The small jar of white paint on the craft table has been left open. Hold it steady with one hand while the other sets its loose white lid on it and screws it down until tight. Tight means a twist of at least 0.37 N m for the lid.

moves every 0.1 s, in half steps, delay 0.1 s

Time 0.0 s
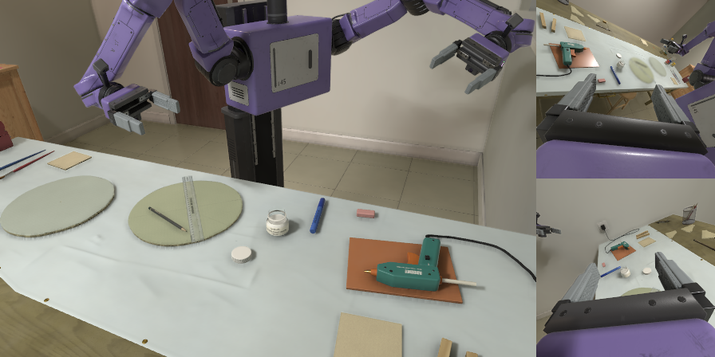C530 R437571443582516445443513419094e450502482 L600564467416530455446460574094e613529566

hold
R500506500 L500506500
R500520500e498518499 L500520500e500518500
R500538500e498536499 L500538500e500536500
R500550500e500550500 L500550500e500550500
R500546500e503550502 L500548500e500550500
R500534500e504538505 L500534500e499540502
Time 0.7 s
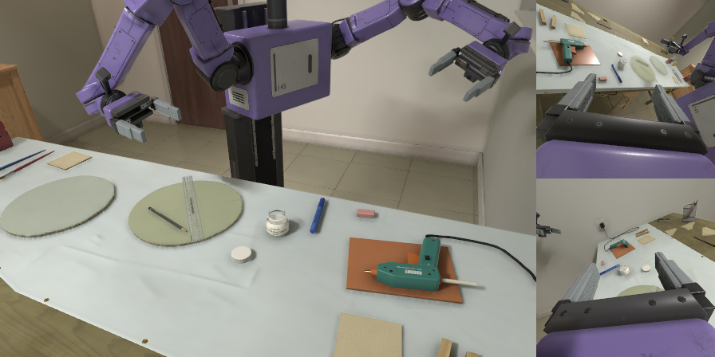C530 R437577443582516445443514419094e449507481 L600570467416530455446460574094e613534566

hold
hold
hold
hold
hold
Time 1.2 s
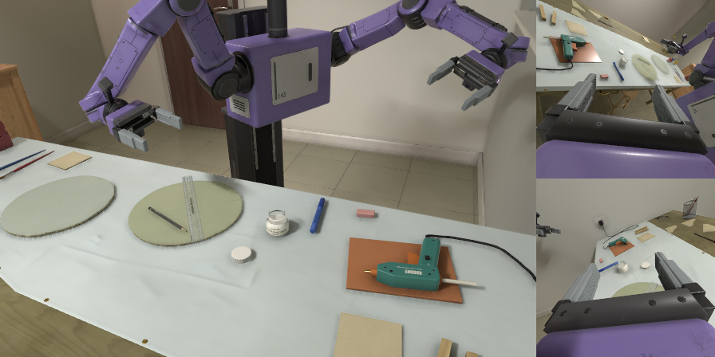C530 R437581443582516445443513419094e450512482 L600574467416530455446460574094e612539566

R506504495503500502476 L490504497
R515506487505502506500 L475506493498498499500
R532514472512504514500e556498493 L449514484496494495500
R545520459518508519500e584504489 L426520475495492494500
R558528448523510526500e615514485 L402528470493490492500
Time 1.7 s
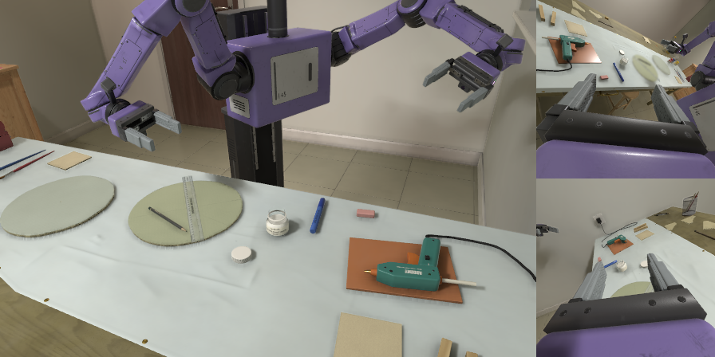C530 R439582440581520444441514420070e454512481 L596575465417531453444461574094e612537566

R564534441526510528500e635528486 L389532467492488491500
R569538437527512531500e645538493 L383534465490488490500
R569540437527512531500e642548503 L382538467490488490500
R568540439527514531500e635554511 L380540468493488489500
R566544440527514531500e625560518 L382544469493488489500
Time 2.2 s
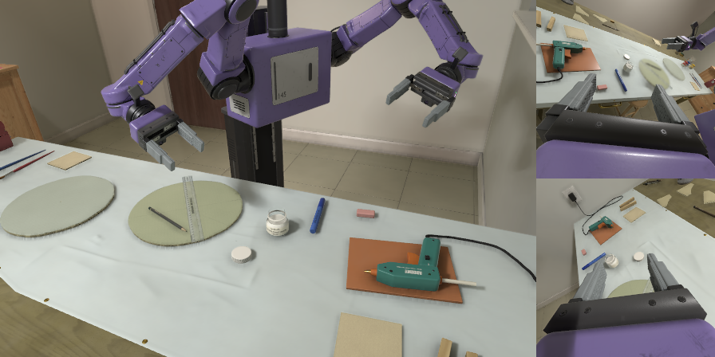C530 R453589427569547445432516428070e482517479 L572582458424533445436470571094e606530565

R564548443527514531500e606554526 L382546469493488489500
R561554444526514532500e581544532 L382550469491488488500
R557560446526514532500e562534531 L383552468491488488500
R552564449524514531500e549530525 L388554469492488491500
R543564457522514530500e536528515 L398552469493488492500
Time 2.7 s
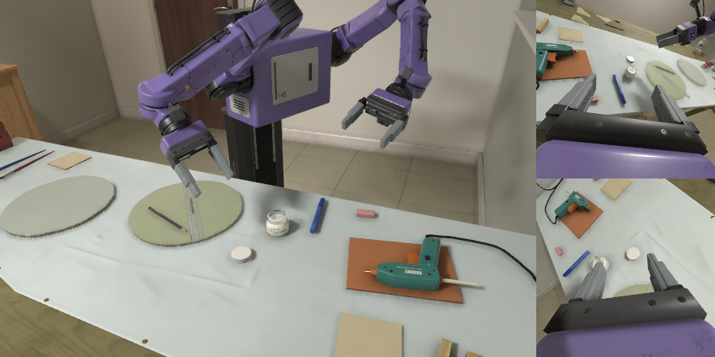C530 R467601414549573452422512439070e504528484 L546592451432536436427480566094e601531557

R535564464519512527500e527526508 L407550473493490492500
R528560471517512523500e519522502 L413548476493492492500
R521556476516510522500e511518496 L418550475493492492500e540704465
R516554479514510521500e505514494 L428550469495490494500e508700466
R511546483512508517500e502510491 L431556459493486492500
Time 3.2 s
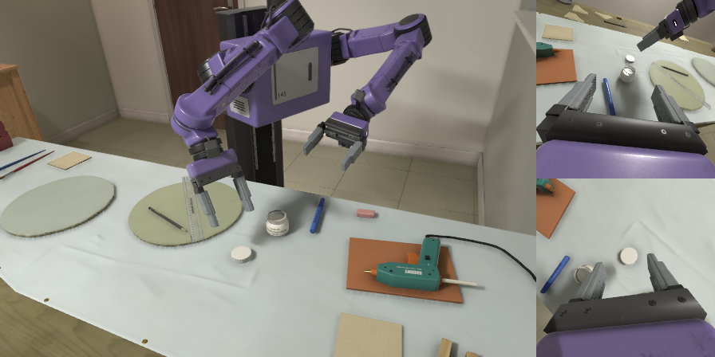C530 R475615406529588461415505448070e510534485 L524604446439537430422488562094e606558548

R506538489509506512500e499508492 L423566453493486492500
R502522494505504506500 L424572451493486489500
L433570453493488492500
L452558460495490494500
L469544471495492496500
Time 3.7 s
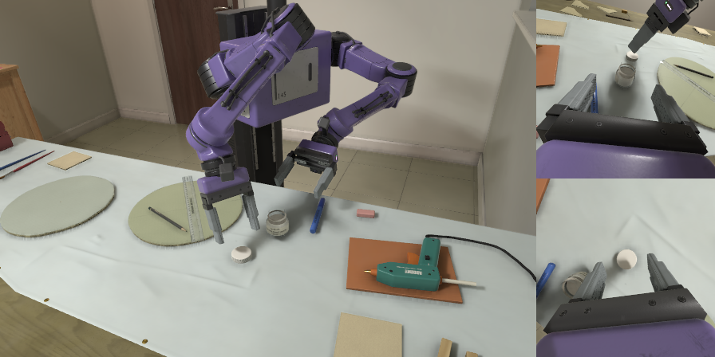C530 R477623403519592466412500452070e510536484 L507619437448538423417497555094e594587538

L485526483
L495512491
hold
hold
hold
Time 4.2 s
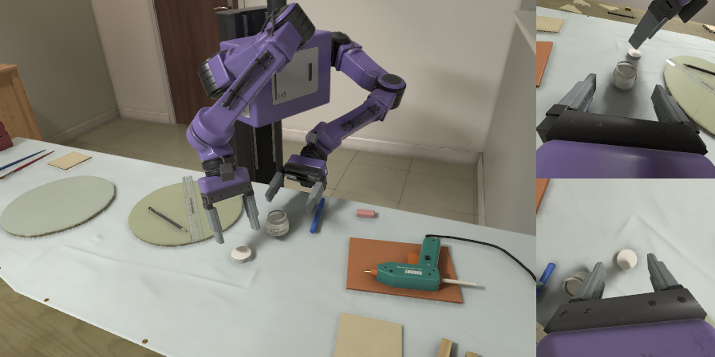C530 R477622403519592466412500452070e510536484 L503625433451537421415500552094e587593536

R501508498500500500490 L495506494501500498488
R501518496e492498491 L491514483501500498482
R505534491e485498483 L480524467
R504544488e478496476 L475530453500500500476
R505546486e477496474 L469530448
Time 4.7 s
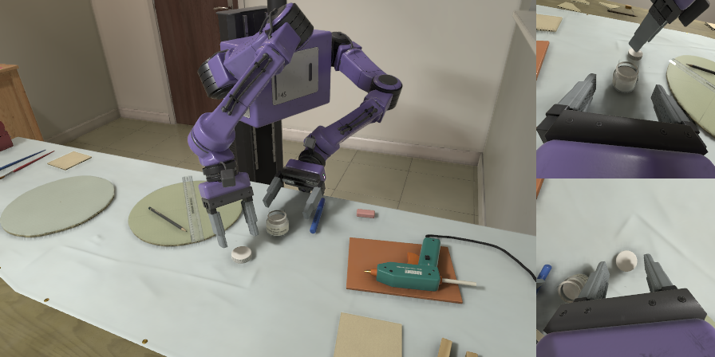C530 R477625403519592466412500452060e509536482 L502627430452538421415500552094e584593535

R504540488e476494476 L471522452
R503528492499500502500e482496484 L479514466
R504516495 L487506477
hold
hold
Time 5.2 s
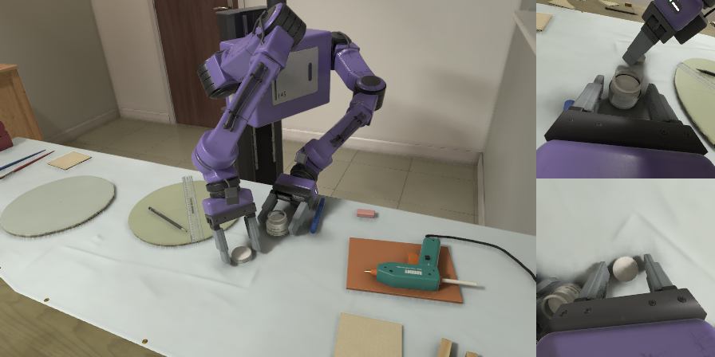C530 R478633400518592466412500452060e505535478 L496631420451538421415500552070e571592530

L500498500
R500500500500500500460 L500498500500500500460
R500500500500500500460 L500498500500500500460
R500500500500500500460 L500500500500500500460
R500500500500502500490 L500500500500500500490
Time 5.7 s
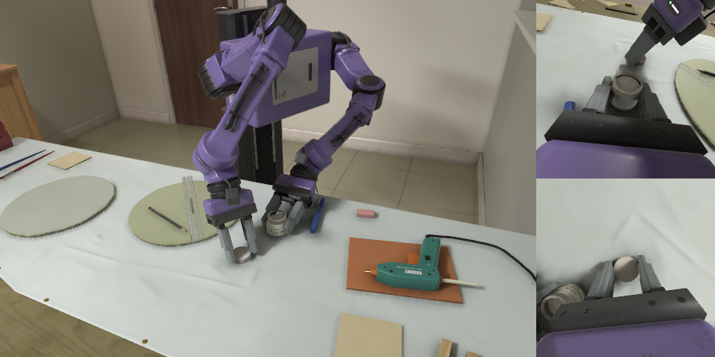C530 R478634400518592465412499452041e505535478 L496631420451538421415500552048e570592530

R499500502500500500490 L500500500500500500490
R500500500500500500490 L500500500500500500490
hold
R500500500
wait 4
R503490502503498500500
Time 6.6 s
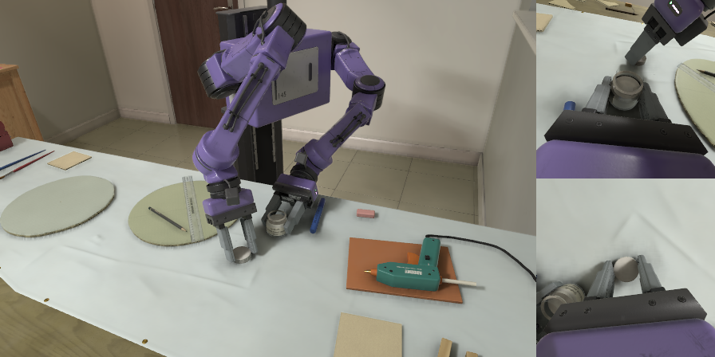C530 R478634400518592465412499452041e505535478 L496631420451538421415500552048e570592530

R504478505503494500500
R509454512504488498500
R514436521505482494500e492464527
R526418532506476492500e489452537
R533416546509472492500e475434546
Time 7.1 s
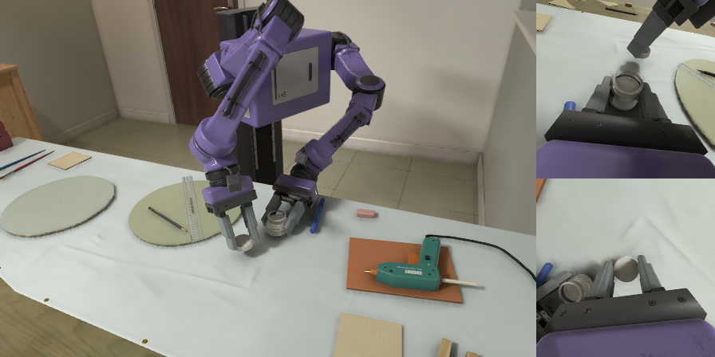C530 R480625403523592469416502445041e504531480 L496631420451538421415500552048e570592530

R545424560509470492500e457422555
R551440572509470492500e449422559
R554460577507472491500e456438557
R551478572506474492500
R542492557505480494500
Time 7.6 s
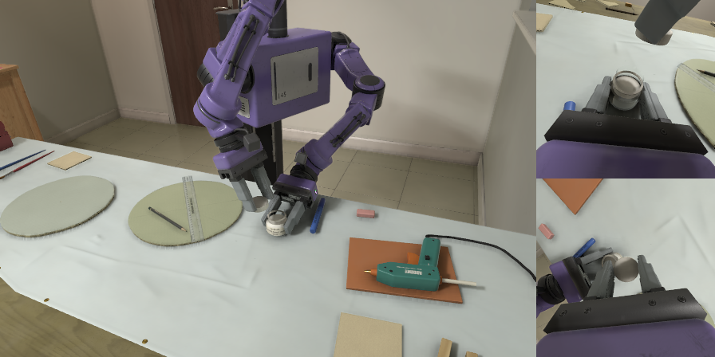C530 R489612415533592479429510431041e497516492 L496631420451538421415500552048e570592530

R528500539504486495500
R515502519
R507502508
hold
hold
R501510498
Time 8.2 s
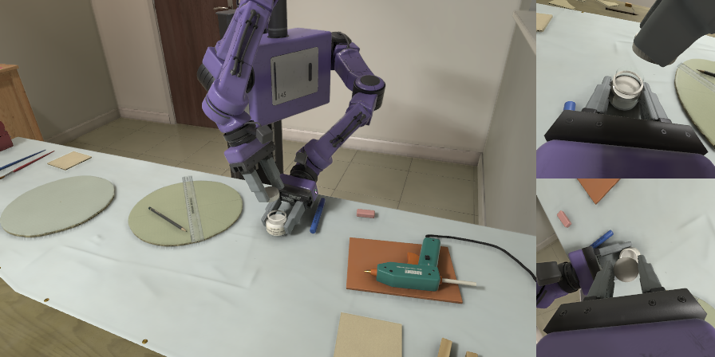C530 R495611423538591485436514424041e495513497 L496631420451538421415500552048e570592530

R504520495498498499500
R510530490
R514534488
R514532488
R512526491
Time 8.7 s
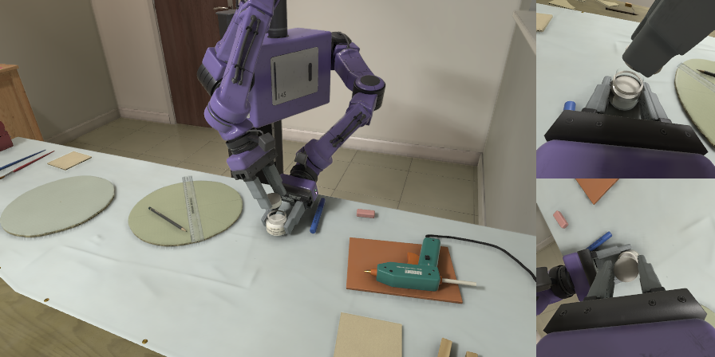C530 R496615422538591485437514423041e495515494 L496631420451538421415500552048e571592530

R506518495
R504512501e509508495
R504508505
R507504508
R507504508495500504500
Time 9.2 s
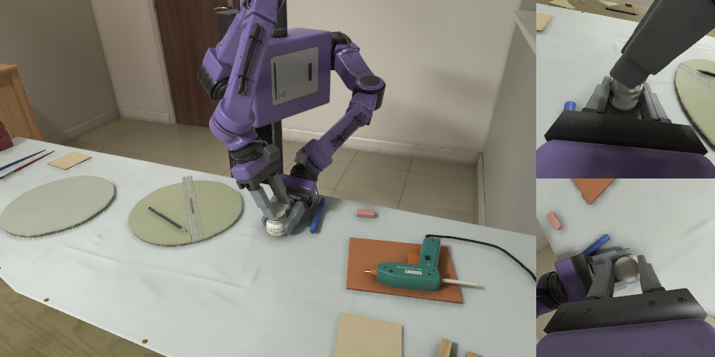C530 R498620421538591485437513423041e496517491 L496631420451538421415500552048e570592530

R505504504488500509500e510496523
R503504502485500513500e510494526
R502504501485500513500
R500504500490500510500e500492513
R497504500
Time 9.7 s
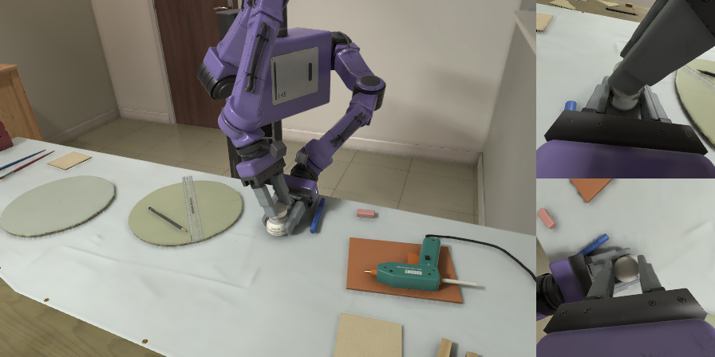C530 R499621421532592477436503423041e499516496 L496631420452538421415500552048e571592530

hold
hold
R500502500
hold
hold
R500502500500500500512
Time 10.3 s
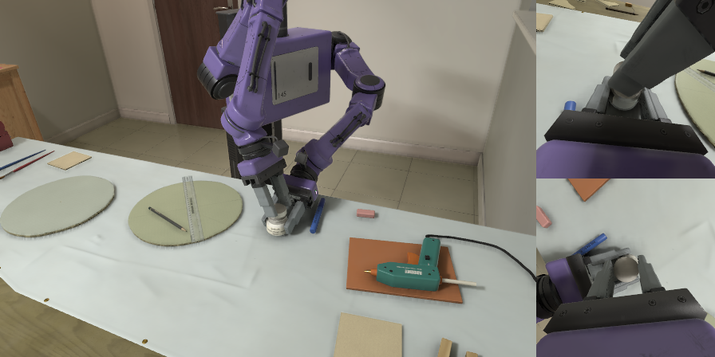C530 R498621421530592475436500423041e498515496 L496631420452538421415500552048e570592530

hold
hold
hold
R500500500505500506500e498502499
R499500502515498517500e510508497
R496502502523500526500e519518495
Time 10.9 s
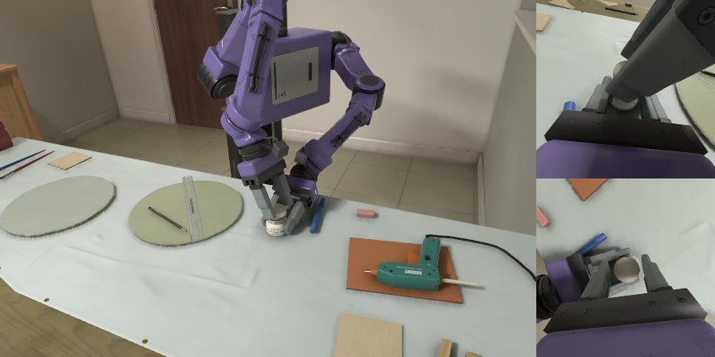C530 R498621421529592475436500423053e498515496 L496631420451538421415500552048e570592530

R495504504526500532500e526524492
R494506505527500534500e524526486
R495504504527500534500e520526480
R493504502521476529500e501512476
R496502502511432519500
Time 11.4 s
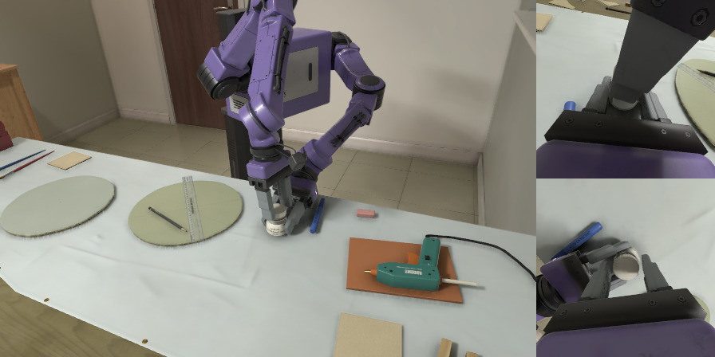C530 R497622422508600494437501423053e503520494 L496631420451538421415500552048e570592530

R497500500502390507500
R499498502499370502500
R500498500498366499500
R502500501500366500500
R500500500500366500500
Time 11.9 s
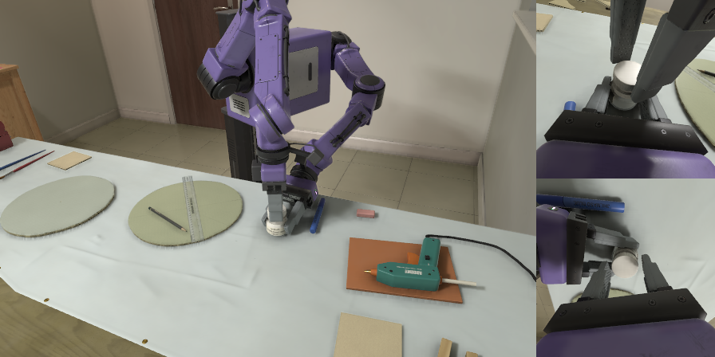C530 R497622422500600500507500400053e496517490 L496631420452538421415500552048e570592530

R500500500500366500500
R500500500500366500500
R502500501500366500500
R502500501500366500500
R500500500500366500500
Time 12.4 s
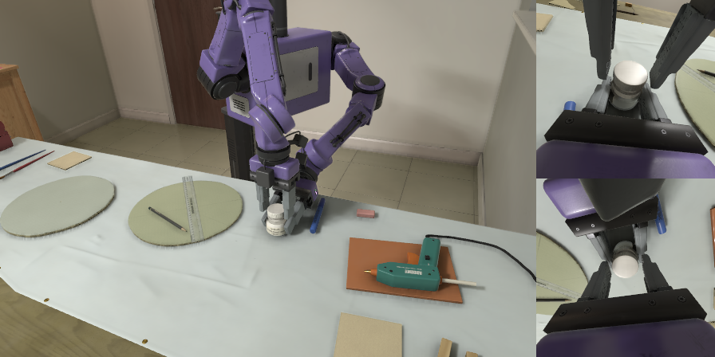C530 R497622422500600500584500446053e485514485 L496631420452538421415500552048e570592530

R500500500500366500500
R500498500500366500500
R500498500500366500500
R500500500500366500500
R500500500500366500500
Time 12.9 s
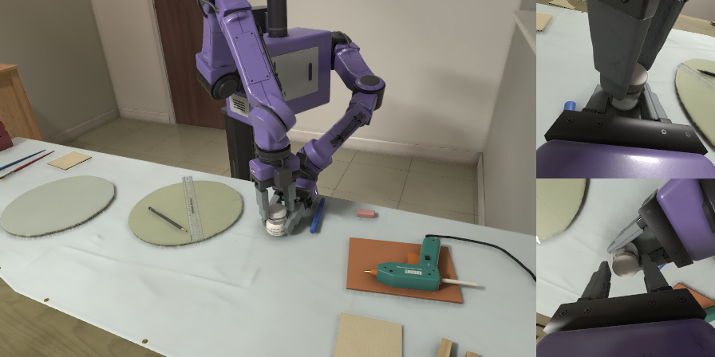C530 R497622422500600500584500554053e471513480 L496631420452538421415500552048e570592530

R500500500500366500500
R500500500500366500500
R499500502500366500500
R502498501498366499500
R502500501498368499500
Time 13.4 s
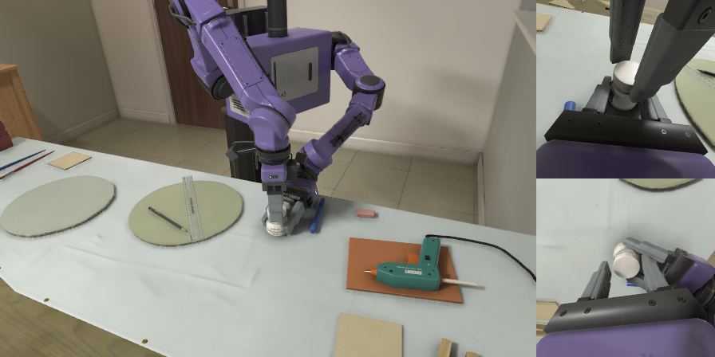C530 R497622422500600500506500600053e456516474 L496631420451538421415500552048e570592530

R500500500500392500500
R500500500500436500500
hold
hold
hold
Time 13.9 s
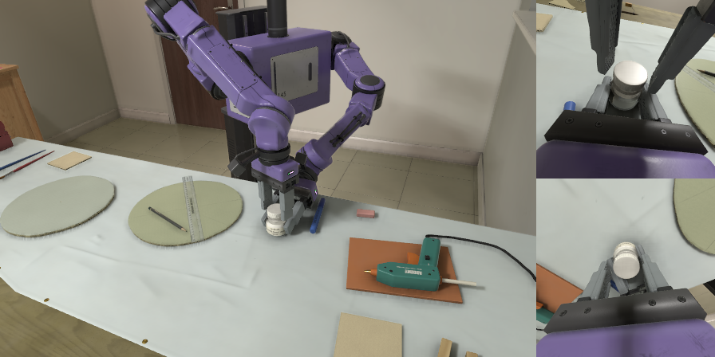C530 R497622422500600500432500573053e446521471 L496631420451538421415500552048e570592530

R499500502500500500460
R499500502500500500460
R500500500500500500460
hold
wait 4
R500500500500526500500
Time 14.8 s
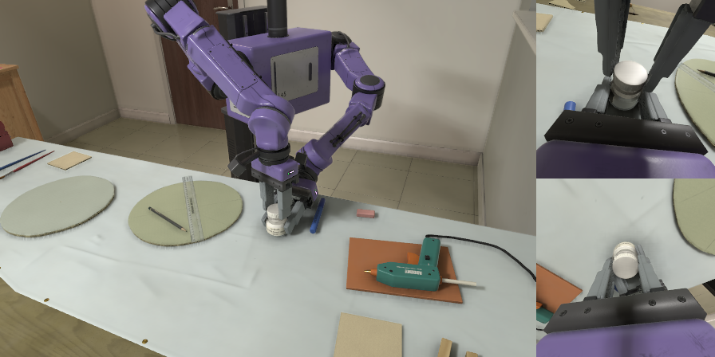C530 R497622422500600500432500573041e446521471 L496631420452538421415500552048e570592530

R500502500500554500500
R500502500500590500500
R500502500500614500500
R500502500500630500500e563474523
R501502498500634500500
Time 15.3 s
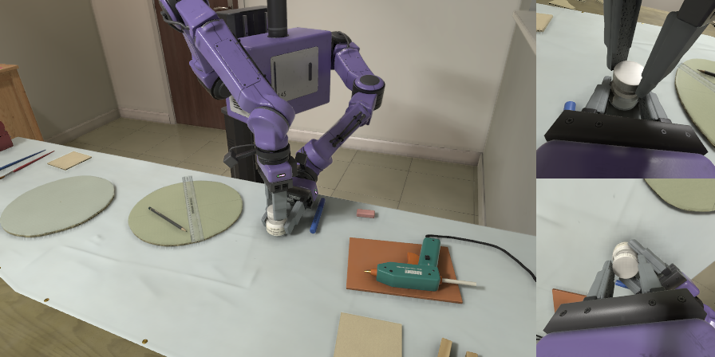C530 R497622422501600500482500598041e453518473 L496631420452538421415500552048e570591530

R501502498500634500500
R501502498500634500500
R501504498500634500500
R501504498500634500500
R501504498500634500500
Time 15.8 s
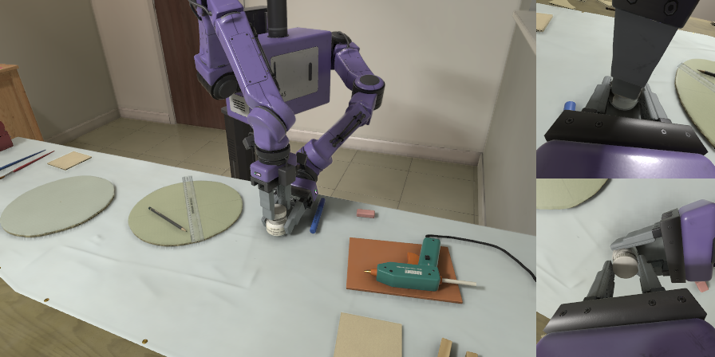C530 R497623423500600500576500565041e468513479 L496631420452538421415500552048e570591530

R501504498500636500500
R501504498500636500500
R501504498500634500500
R501504498500634500500
R500504500500634500500
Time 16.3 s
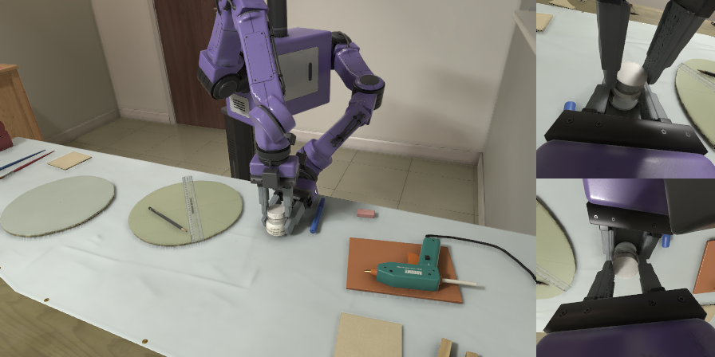C530 R497623423500600500594500467041e482513485 L496631420452538421415500552048e570591530

R498504499500634500500
R498504499500634500500
R498504499500634500500
R500504500500634500500
R500504500500630500500
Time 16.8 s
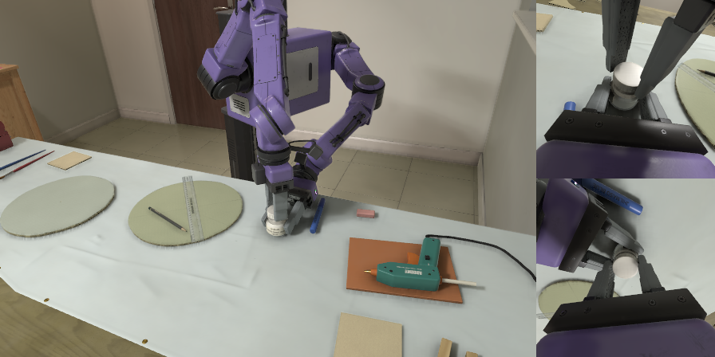C530 R497623422500600500519500402041e494517489 L496631420452538421415500552048e570591530

R500504500500622500500e519512505
R500504500500604500500
R500504500500586500500
R500504500500564500500
R500504500500550500500
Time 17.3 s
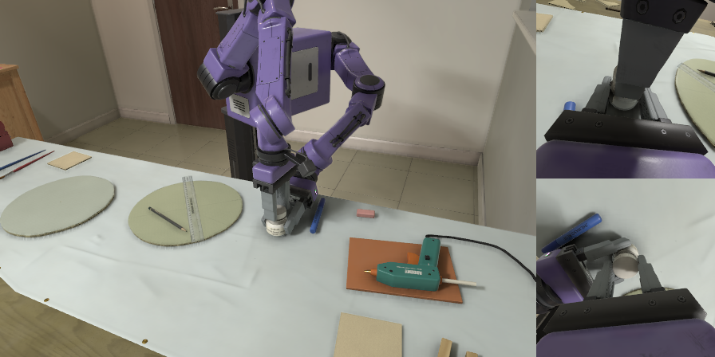C530 R497623422500600500440500420041e500520491 L496631420452538421415500552048e570591530

R500502500500534500500
R500502500500524500500
R500502500500516500500
R500502500498512499500
hold
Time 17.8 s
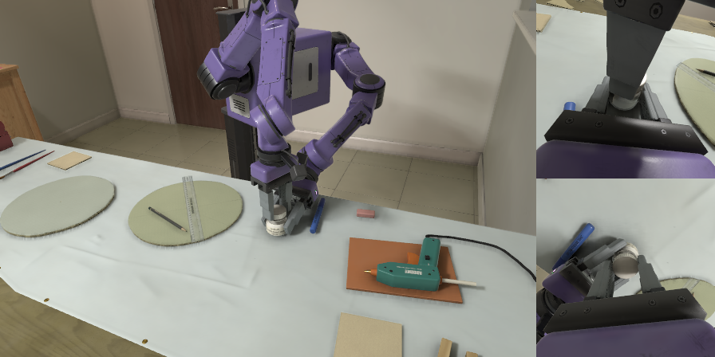C530 R497623422500600500424500435041e502521491 L496631420450538422416500554048e570591530

hold
L501500498500494500500
hold
hold
hold
R500500500500500500500 L500500500500500500500
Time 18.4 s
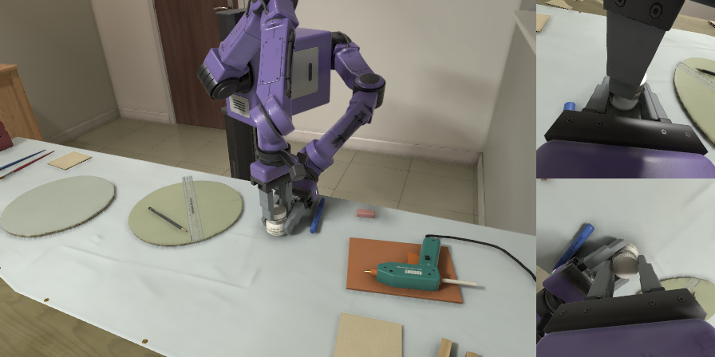C530 R497623423500600500424500435041e502521492 L496631420450538422416500554048e571590529

hold
hold
hold
L500500500500500500500
hold
hold
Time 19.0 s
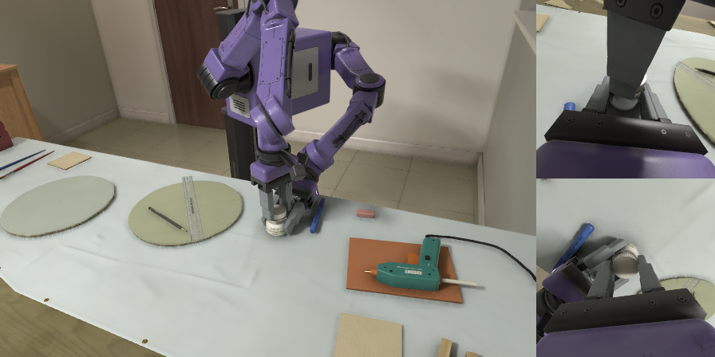C530 R497623423500600500424500435041e502521492 L496631420449538422416500555048e571590529

hold
R500500500500500500510 L500500500500500500510
R500500500500500500509 L500500500500500500509
hold
hold
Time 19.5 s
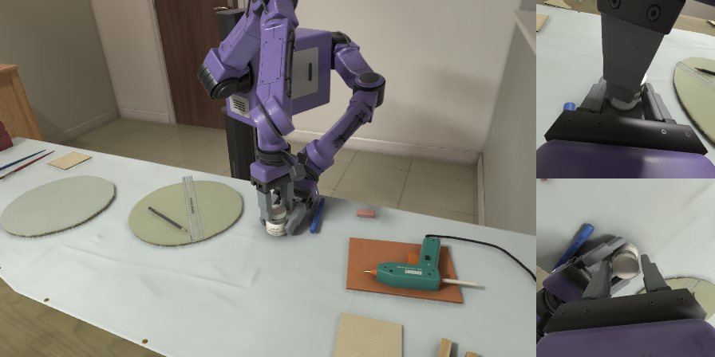C530 R497623422500600500424500435050e502521492 L496631420449538423416500555057e571589529

R500500500500500500515 L500498500500500500519
R500494500500502500500 L502498504500498500500
R500484500498504499500 L507496511500494500500
R500466500496506495500 L517488523
R499446502493504489500 L525474537500496500500
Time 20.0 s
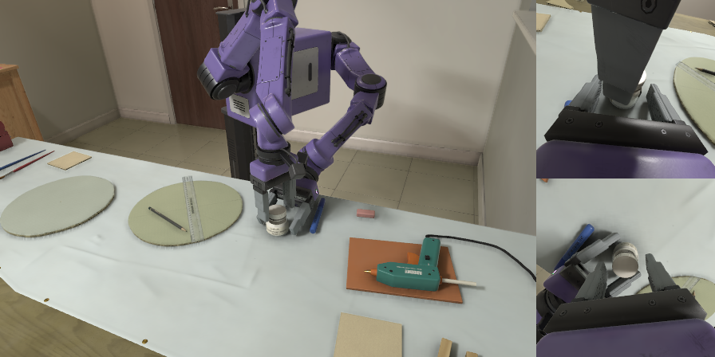C530 R497622422500600500423500436065e502520492 L496631421451538422415500553076e572591530

R492432504489502481500 L532460550
R484428511484500475500 L533452558
R475434516480500470500 L533446558
R468442521480500467500 L528446552
R468454521484500472500 L521454539500500500500
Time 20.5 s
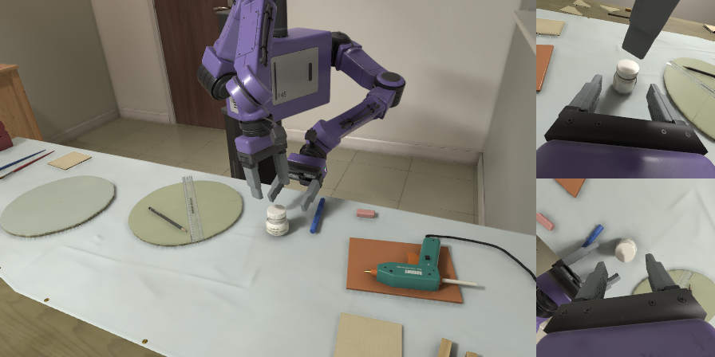C530 R494607424517598489422506437065e493510500 L503622433452538421415500552076e586591535

R472468516489500479500 L514466524
R483482509491500488500 L507480513
R492492504496500495500
R499498502
hold
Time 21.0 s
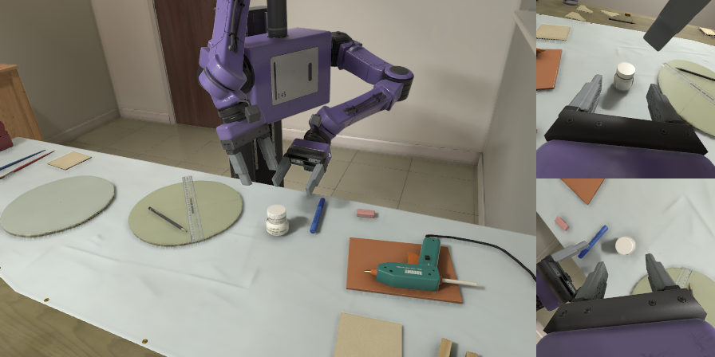C530 R489602427529594481424511436065e481504507 L506616437452538421415500552076e593588538

hold
hold
hold
hold
hold
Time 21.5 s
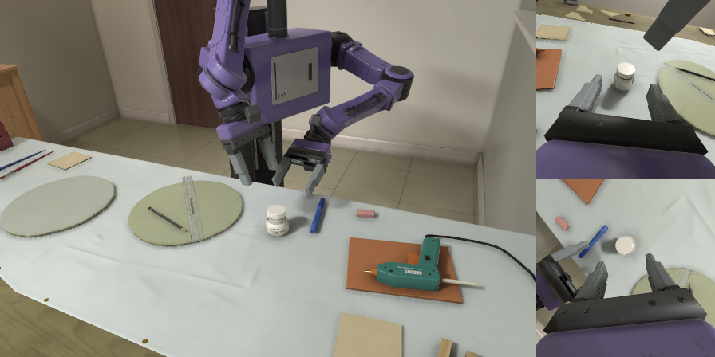C530 R489602427529594481424511436065e481504507 L506616437452538421415500552076e593588538

hold
hold
hold
hold
hold
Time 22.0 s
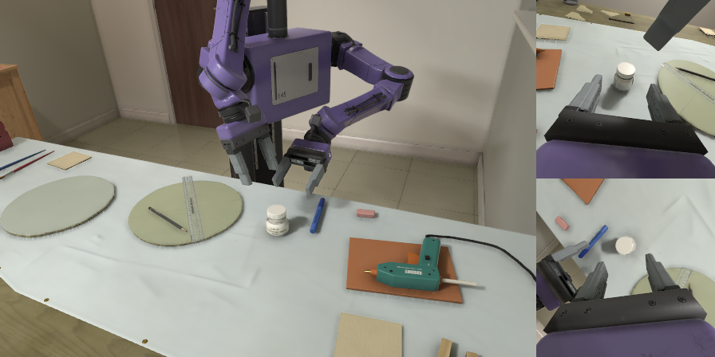C530 R489602427529594481424511436065e481504507 L506616437452538421415500552076e593588538

done
